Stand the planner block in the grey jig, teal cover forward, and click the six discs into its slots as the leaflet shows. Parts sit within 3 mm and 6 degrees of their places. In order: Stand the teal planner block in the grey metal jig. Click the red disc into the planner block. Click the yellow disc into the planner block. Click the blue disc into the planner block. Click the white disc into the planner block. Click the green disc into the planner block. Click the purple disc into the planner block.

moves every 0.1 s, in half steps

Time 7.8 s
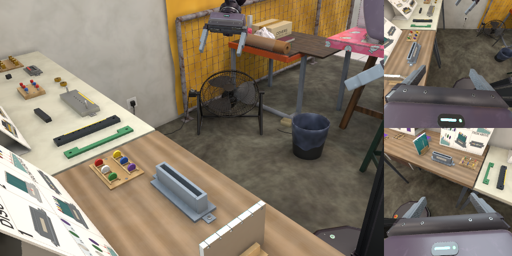C531 R514585497471566431406494535110e555471517 L577569394449564557578507562110e670551316

R503498499 L503498499
B500496497
B501485491
B502471484
L496500511 B502461479
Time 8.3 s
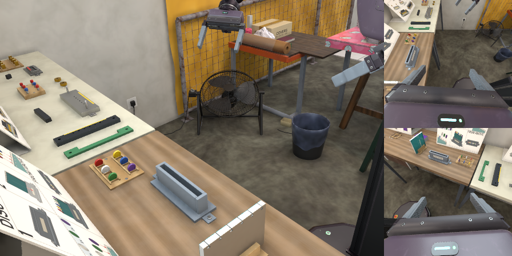C531 R512584505468567433408494538110e553471524 L572569401451564559580507559110e662551320

B502459477
B502463479
R507496498 B501474485
B500489493
hold
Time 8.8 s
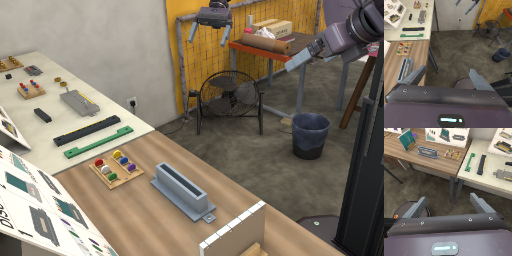C531 R505586527465566434410495543110e548470542 L558569419455565561584507554110e645551332

hold
L504500495
hold
hold
hold
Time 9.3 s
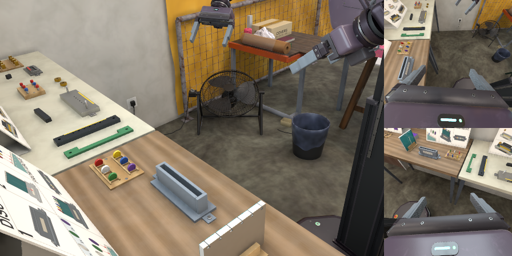C531 R506585524465566434410495543110e549471541 L560569417455564561583507555110e644551331

hold
hold
hold
L494504486501490498460
L480510474501480496460
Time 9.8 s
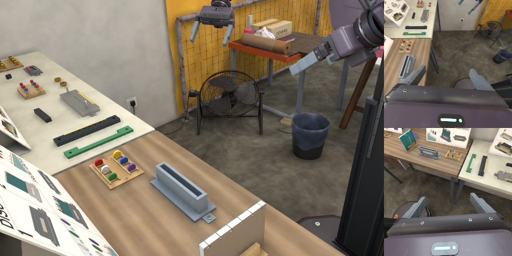C531 R506585525465566434410494543110e548470541 L558569415452565559581506559110e645551331

L474514461500472494460
L471516450500466494500
L470518446500464494500
L468518445500464494500
L467520447500464492500
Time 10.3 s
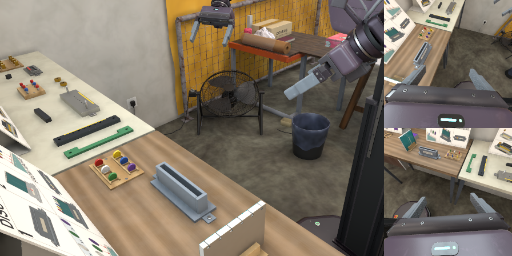C531 R506585525465566434410494543110e548471541 L549574401440568542558501581110e647551331

L469520448500464492500
L469520448500464494460
L469520448500464494460
L471520448500464494463
L471520448500462492500
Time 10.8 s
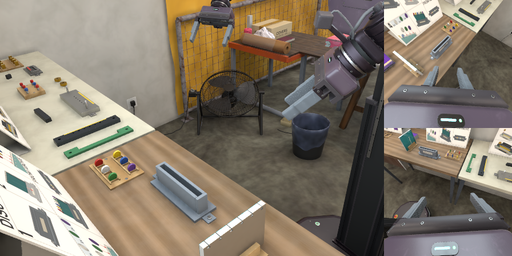C531 R506585525465566434410495543110e548471542 L539581387435573520527497596039e643553332

L472522446500462492500
L471522448500464494500
L473524451500464494500
L474524451500464492500e462498502
L473524449500464492500e462488495
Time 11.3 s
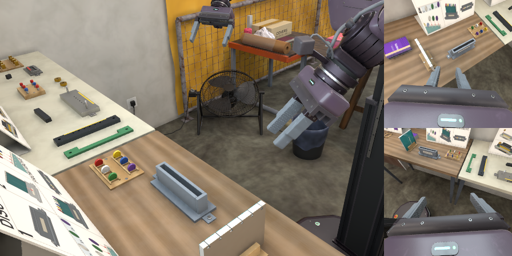C531 R506585525465566434410495543110e548470542 L531587373437578498492496600038e634554333

L473526451500464494500e459482497
L474528451500464494500e456484500
L476528454500464494500e451482503
L477530456500464492500e449482504
L477532456500464492500e448482508
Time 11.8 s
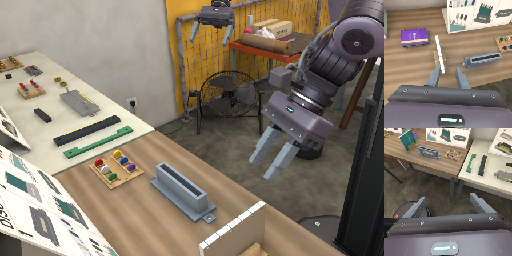C531 R506585525465566434410495543110e549470541 L523596360448582478458497591038e622549333

L478536460500464494500e447484510
L481536465500466494500e449484512
L487530473500474494500e457488513
L492520483501482496500e470492510
L498510493500490500500e484496506
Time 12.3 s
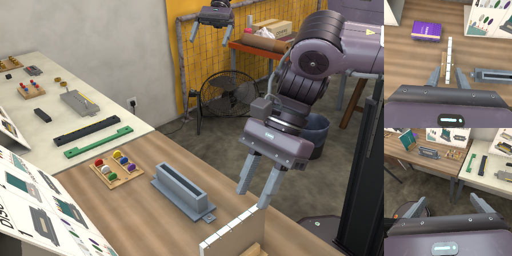C531 R506585525465566434410495543110e549471541 L518604353459585466437500577038e610546336

hold
L504500501500500500500
hold
L501502498
L488520490
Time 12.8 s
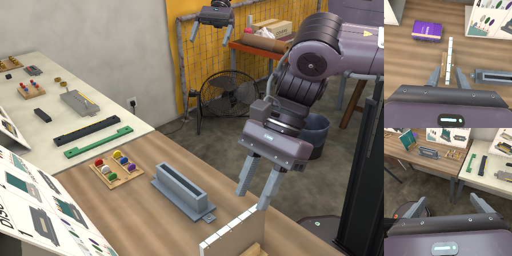C531 R506585525465566434410495543110e549471541 L517605352459585466436500577038e609545336

L476542481
L473552478500502500500
L475550478
L480542482
L485534485
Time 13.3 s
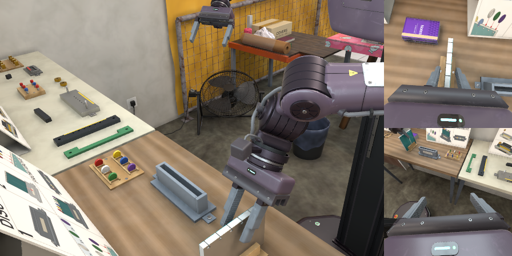C531 R506585525465566434410495543110e549470541 L510618347459585466437500577038e608548338

L495518490
hold
hold
hold
hold
L502500501
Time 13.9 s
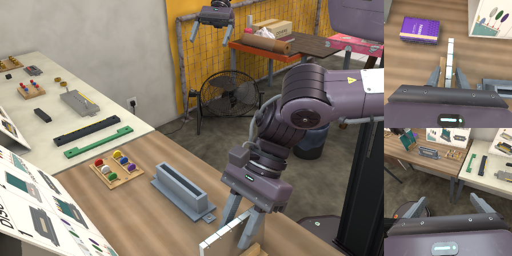C531 R506585525465566434410495543110e549471541 L509620346459585466437500578038e608549339

L502500501500500500462
hold
hold
hold
hold
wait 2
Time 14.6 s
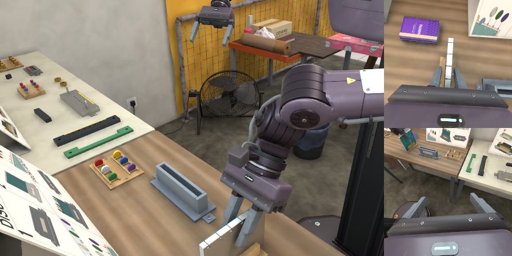C531 R506585525465566434410495543110e549471541 L509620346459585466437500578021e608549339

hold
hold
hold
L502484499
L502458499
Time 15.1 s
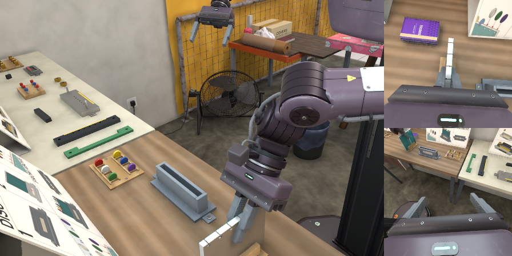C531 R506585525465566434410495543110e549471541 L509618346459585466437500578012e608549339

L502440501500504500500
L501438504500512500500
L494446513500522500500
L487458525500530500500
L482468534500534500500
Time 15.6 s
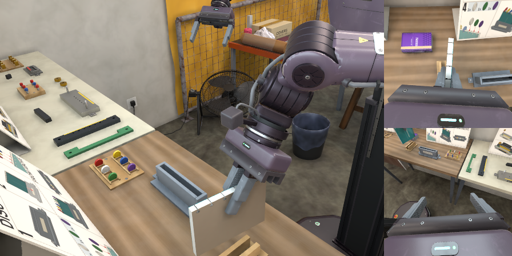C531 R506585525465566434410495543110e549471541 L507605349455585473450500586012e608543336

L480474542502538501500
L477480543501538502500
L477486543499536502500
L479488546500536500500
L478488548500538500500
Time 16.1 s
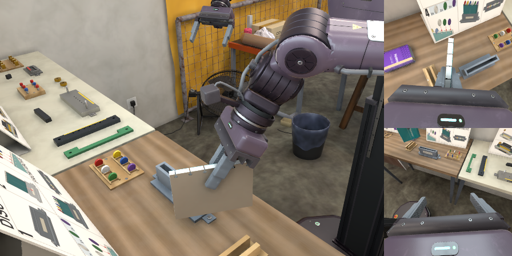C531 R506585525465566434410495543110e549471541 L500600363448585493487500599012e605541337

L478492548500538500500
L479494546500536500500
L479496546502536501500
L479496546502538501500
L481496546499538502500
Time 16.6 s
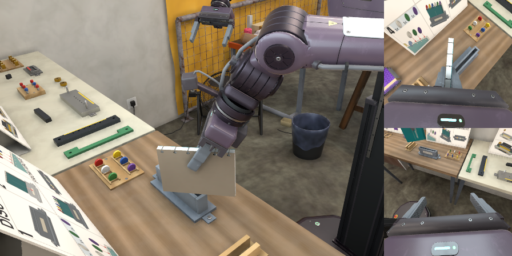C531 R506585525465566434410495543110e549470541 L493599376449585512523500597012e599539340

L481498546499536502500
L481500545500536500500
L481500545500538500500
L481502546500538500500
L481506545500536500500
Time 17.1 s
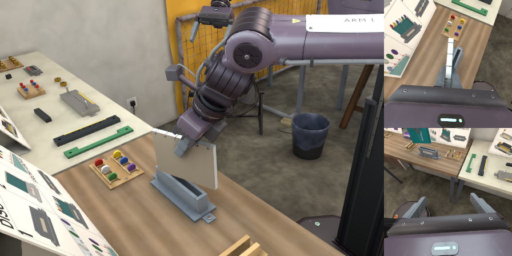C531 R506585525465566434410495543110e549470541 L487601389456585530556500583012e590537347

L484508543500536500500
L486510542502536501500
L488512534500532500500
L494514521499524502500
L499510510499514502500
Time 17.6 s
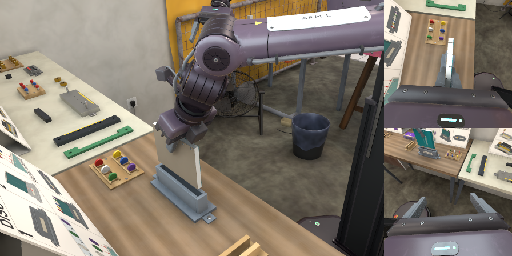C531 R506585525465566434410495543110e549470541 L482605398466585541577500564012e580534358

hold
L504496499
hold
hold
hold
hold
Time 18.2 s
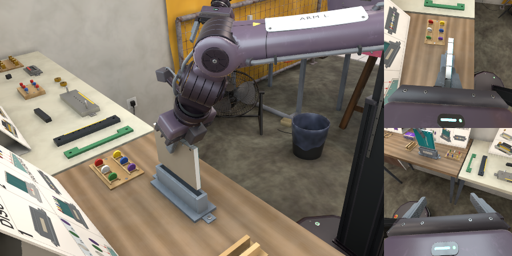C531 R506585525465566434410495543110e549470541 L482605398467585541578500563012e579534359

L506496500
L508496500
hold
hold
hold
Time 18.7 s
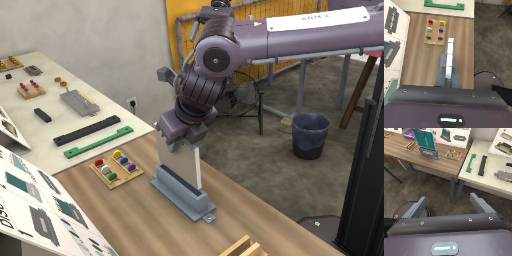C531 R506585525465566434410495543110e549470541 L483605398466585541578500563012e580534359

L504510499
L504522499
L504528499
L502530499
L504538499
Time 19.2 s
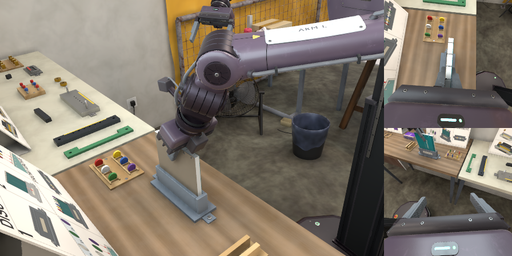C531 R506585525465566434410495543110e549470541 L483611398467585541578500563012e579537360

L504544499
L504538499
L504524499
L504510501
hold
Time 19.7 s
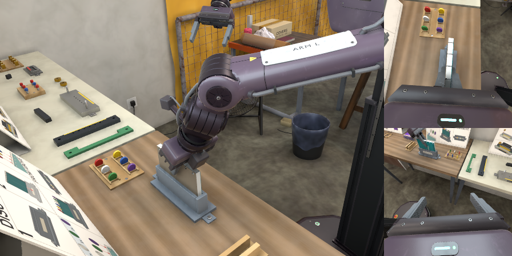C531 R506585525465566434410495543110e549470541 L483620398466585541578500563012e579540363

hold
R502498499500500500460 L504500499501500498518
R502498499500500500460
R502498501500500500460 L506500500500500500500
hold
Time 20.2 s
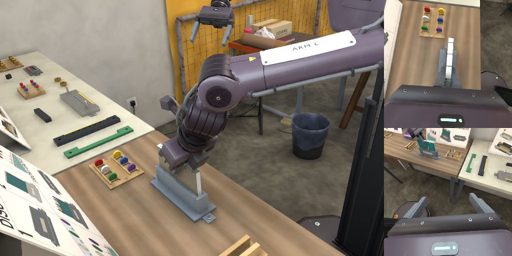C531 R506585525465566434410495543107e549470541 L483620398467585542578500563013e578540363

R504498499500500500460 L504498499
R504498499500500500460
R504498499500500500460
R502498499500500500460
R502498499499500502460
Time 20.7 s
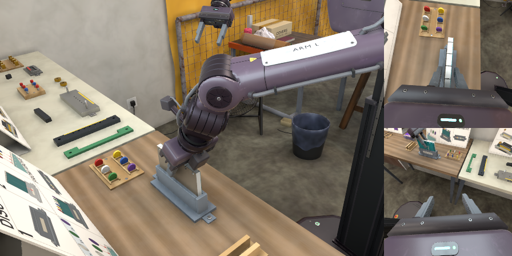C531 R506585525465566434410495543069e549470541 L483620398467585541578500563030e578540363

hold
R504498501500500500462
hold
hold
hold
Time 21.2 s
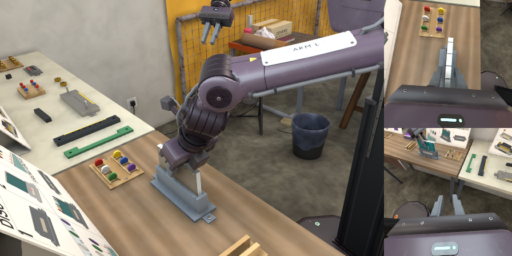C531 R506585525465566434410495543017e549470541 L483620398467585541578500563030e578540363

hold
hold
Re509500507
Re527498516
Re543500525
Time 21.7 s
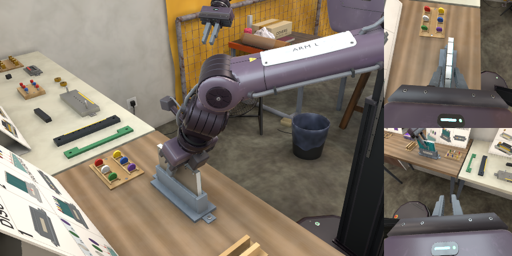C531 R506585525465566434410495543017e552470543 L483620398467585541578500563030e578540363

Re545502525
Re543504523
Re543506523
Re543508523
Re543510523
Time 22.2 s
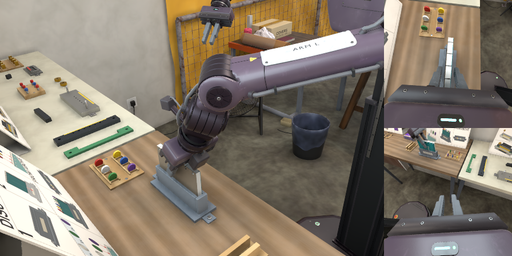C531 R506585525465566434410495543017e565471549 L483620398467585541578500563030e578540363

R501500496e540514520 L504494499
R486502477502502499500e517512513 L508474494
R467504455502506499500 L512450487
R450508436503508497500 L518434480500494500500
R440512420505510495500 L527428472500488500500
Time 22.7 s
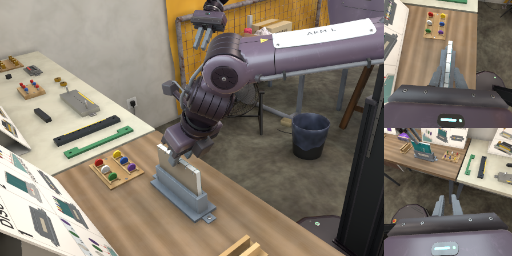C531 R499587516463567436411496546017e567474553 L485611396466585540576500565030e581537357

R435512415505510495500 L546430457502478501500
R435512415505510495500 L565438441500470500500
R434512417505512495500 L578452431500468500500
R434514417504512495500 L582464430502468501500
R434516417503510497500 L582474430502468501500
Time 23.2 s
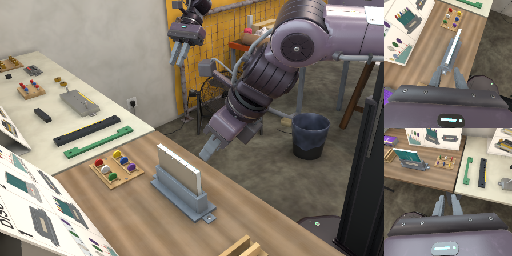C531 R478592490461573443417498555017e554484555 L504595377455584529554500584030e603536336

R434516417505510497500 L583478428500468500500
R432518416505512495500 L585484429500466500500
R432518416505512495500 L582488430500468500500
R435516421505510497500 L566492444500476500500
R438518426505510497500e449678469 L547496459500484500500
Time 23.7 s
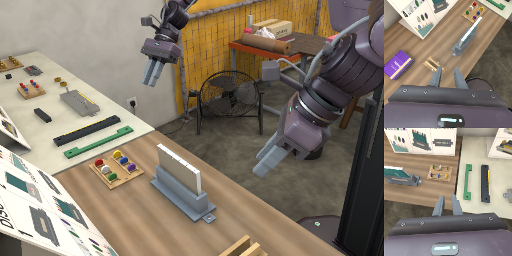C531 R458597468458576451423499563017e537515555 L524591359448584515528500596030e629535327

R440522425504510495500 L527498477500490500500
R439524416504510495500
R437530414505510495500
R439532414505510495500
R441534415505510495500
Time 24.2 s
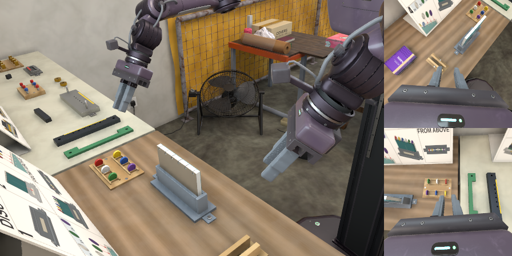C531 R440606446459581458429500571017e523549532 L525592357448584513525500597030e633534326

R442538419505510497500
R447548424505510497500
R450560434505510497500
R463560454503510497500
R479550477502508499500
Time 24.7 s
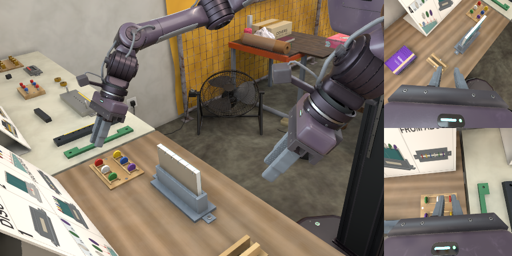C531 R427621428459584465436500577017e514554502 L526592357448584513526500597030e633534326

R491530493
R499510502
hold
hold
hold
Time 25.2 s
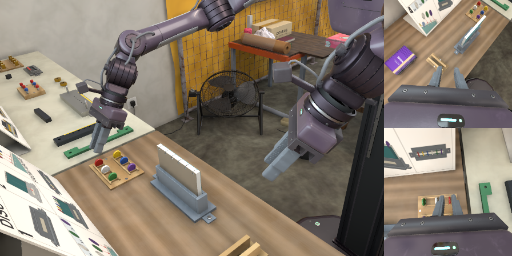C531 R426624428458584466436500577017e514554499 L526591357448584513526500597030e633534326

hold
hold
R504496501 L502498501
hold
R503496503
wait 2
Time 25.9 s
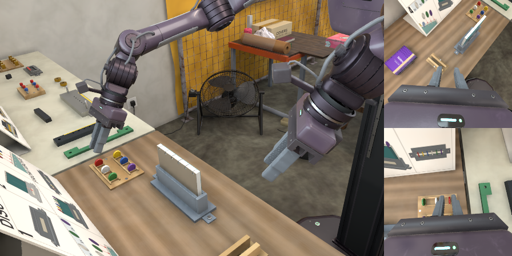C531 R426624428458584466436500577017e514554499 L526591357448584513526500597030e633534326

R503524503 L502500501
R503548505500502500500
R505548504
R504534501
R504518501 L502498501
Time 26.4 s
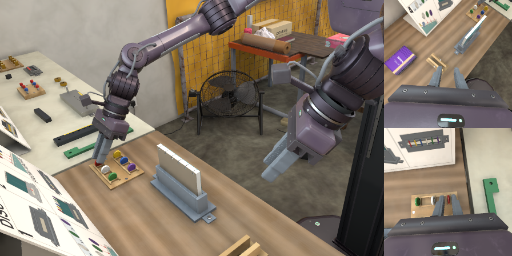C531 R426633428458584466437500578017e515557496 L526592357448584513526500597030e633534326

hold
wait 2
R503498503
hold
R505498504
hold
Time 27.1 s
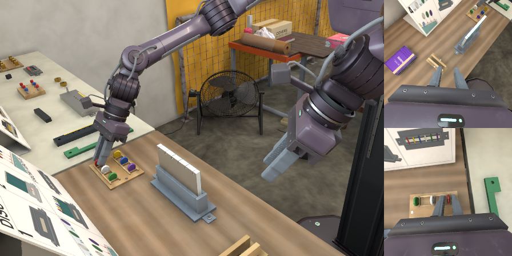C531 R426634428458584466437500578017e515557496 L526592357448584513526500597030e633534326

hold
hold
R504496501500500500483
hold
hold
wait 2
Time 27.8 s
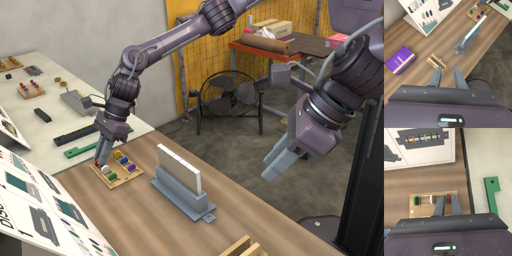C531 R426634429458584466437500578008e515557496 L526592357448584513526500597030e633534326

hold
hold
hold
R509486496
R517466490
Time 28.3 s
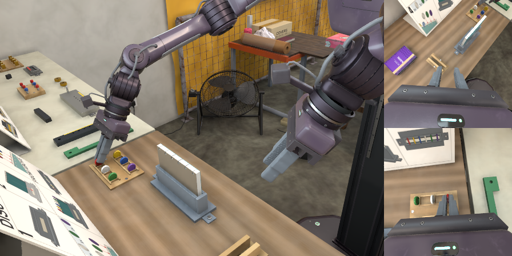C531 R427633428458584467437499578004e515557497 L525592357448584513526500597030e633534326

R538452476
R560448465
R577450455
R581452450
R579456450
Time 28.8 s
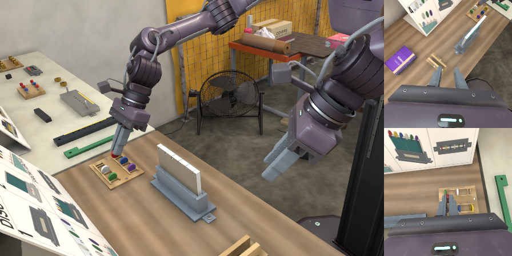C531 R442620418458584466437499578004e517558504 L526592357448584513526500597030e633534326

R579458448e507516483
R581462448501500498500
R583462449
R583462449
R584466447
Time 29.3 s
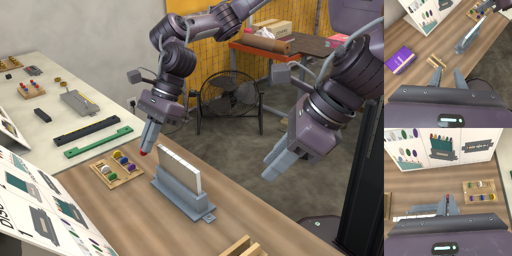C531 R467609402458584466437500578004e519562499 L526592357448584513526500597030e633534326

R584468447
R584470447
R584476447
R584482447
R571492456e520514445
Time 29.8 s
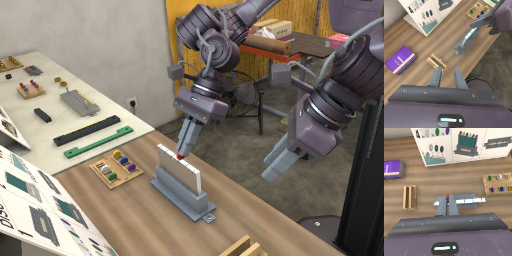C531 R489603387458584466437500578004e522566485 L526592357448584513526500597030e633534326

R548508472
R527514487
hold
hold
hold
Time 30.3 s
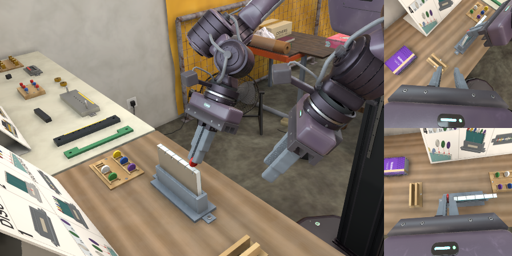C531 R494605384458585467437500578004e524568481 L526592357448584513526500597030e633534326

hold
hold
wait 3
R499506502
R499514502501498498500
R501516502
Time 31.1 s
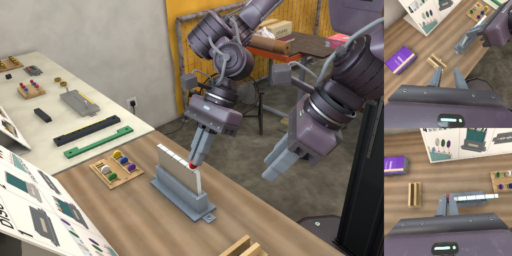C531 R494606384459585467437500577004e524568481 L526592357448584513526500597030e633534326

R501516502
R503514503
R503516505
hold
R499508502500500500500
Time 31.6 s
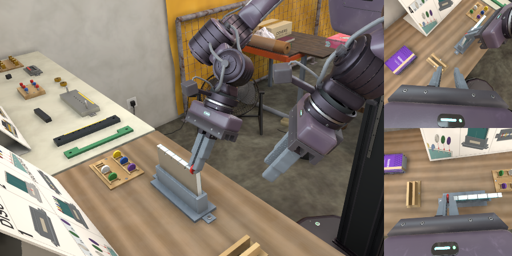C531 R494609384459585466436500577004e524568483 L526592357448584513526500597030e633534326

R501502502
R501498502
R501492502
R501488502
hold
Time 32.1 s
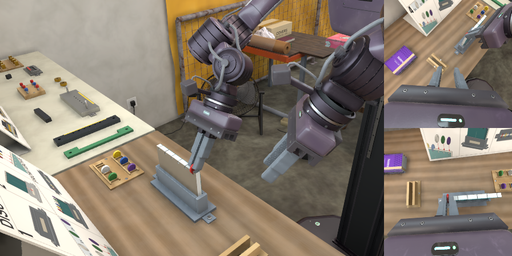C531 R494609384459585467436500577004e524568482 L525592357448584514526500597030e633534326

L503496503500500500500
hold
hold
R501502502
R501506502
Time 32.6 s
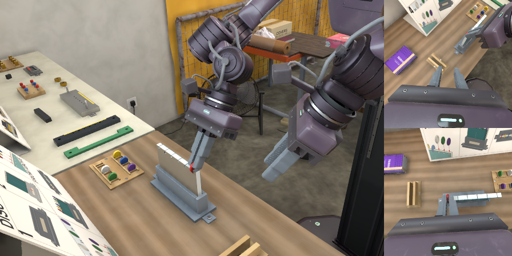C531 R494608384459585466436500577004e524568482 L526592357448584514526500597030e633534326

R501504502
R501500502
hold
hold
R501498502500500500513
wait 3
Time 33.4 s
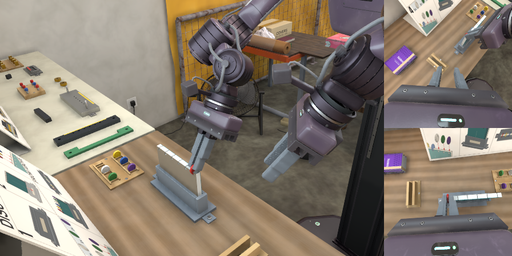C531 R494609384459585467436500577004e524568483 L526592357448584514526500597030e633534326

hold
hold
R498486506
R495462509
R479452523
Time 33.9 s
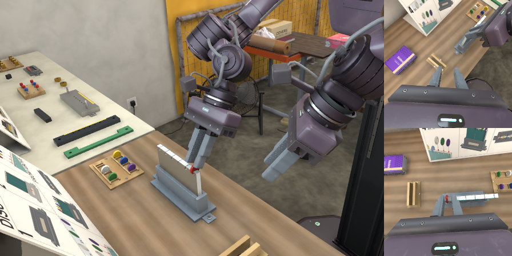C531 R493606385459585466436500577017e524567482 L526592357448584514526500597030e633534326

R453462547
R433478566e484490548
R427496573
R427510575
R427516573
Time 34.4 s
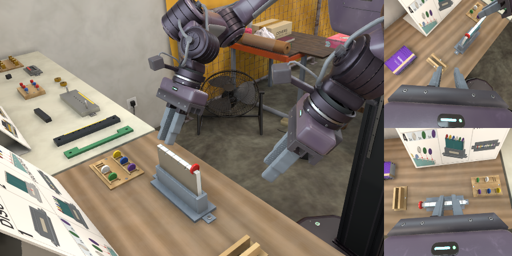C531 R476602401459585467436500577017e520564495 L526592357448584514526500597030e633534326

R428522569
R428528569
R430532570
R431534568
R431538566
